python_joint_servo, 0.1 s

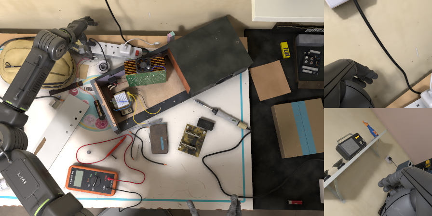R joints 159 13 -112 143 -134 72 41, 375 77 460, 52 85 -12, 85 -52 0, 81, tips 13 -10 103, 18 89 104, 3 90 105, -11 90 102, -24 88 86. L joints -52 76 57 77 83 -50 24, 414 687 175, 23 -20 -95, -72 -69 -3, 81, tips 13 10 103, 18 -89 104, 3 -90 105, -11 -90 102, -24 -88 86. Torso joints 664. Camera 332 201 1191, 11 15 -98, 79 -62 0
right.servo_j([2.776, 0.219, -1.959, 2.495, -2.345, 1.262, 0.709])
right.gripper.move(0.081)
right.move_thumb(0.013, -0.010, 0.103)
right.move_index(0.018, 0.089, 0.104)
right.move_middle(0.003, 0.090, 0.105)
right.move_ring(-0.011, 0.090, 0.102)
right.move_little(-0.024, 0.088, 0.086)
left.servo_j([-0.910, 1.329, 0.998, 1.339, 1.447, -0.869, 0.418])
left.gripper.move(0.081)
left.move_thumb(0.013, 0.010, 0.103)
left.move_index(0.018, -0.089, 0.104)
left.move_middle(0.003, -0.090, 0.105)
left.move_ring(-0.011, -0.090, 0.102)
left.move_little(-0.024, -0.088, 0.086)
torso.move(0.664)

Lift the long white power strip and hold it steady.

right.servo_j([2.785, 0.227, -1.958, 2.491, -2.337, 1.250, 0.700])
left.servo_j([-0.908, 1.330, 1.006, 1.340, 1.444, -0.880, 0.419])
left.move_middle(0.003, -0.089, 0.105)
torso.move(0.639)
